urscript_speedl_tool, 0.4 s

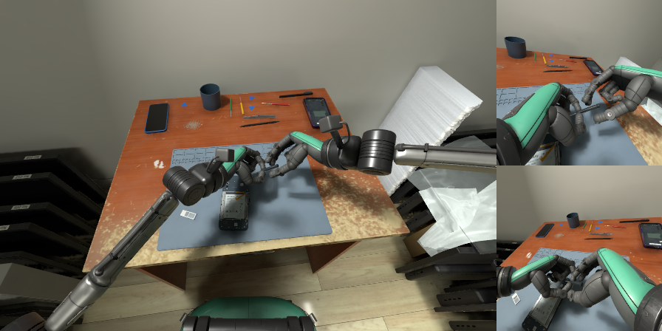R 58 398 308, -71 70 -12, -9 7 99, 27, tips 15 15 125, 21 57 126, 4 57 125, -9 33 67, -19 34 62. L 44 433 307, 80 60 0, 0 0 -100, 0, tips 17 -36 106, 19 -53 107, 6 -45 63, -10 -42 56, -22 -42 51. Base. Head 0 44. Camera 1258, 0 80 60, 100 0 0

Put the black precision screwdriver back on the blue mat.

speedl(in_tool([-0.008, -0.007, -0.064, 0.00, 0.00, 0.00]), a=5) # right
rq_move(184) # right
set_thumb([0.000, 0.000, 0.000]) # right
set_index([0.000, 0.000, 0.000]) # right
set_middle([0.000, 0.000, 0.000]) # right
set_ring([0.000, 0.000, 0.000]) # right
set_little([0.000, 0.000, 0.000]) # right
speedl(in_tool([0.000, 0.000, 0.000, 0.00, 0.00, 0.00]), a=5) # left
rq_move(255) # left
set_thumb([0.000, 0.000, 0.000]) # left
set_index([0.000, 0.000, 0.000]) # left
set_middle([0.000, 0.000, 0.000]) # left
set_ring([0.000, 0.000, 0.000]) # left
set_little([0.000, 0.000, 0.000]) # left
set_base([0.000, 0.000, 0.000])
set_head([0.00, 0.00])
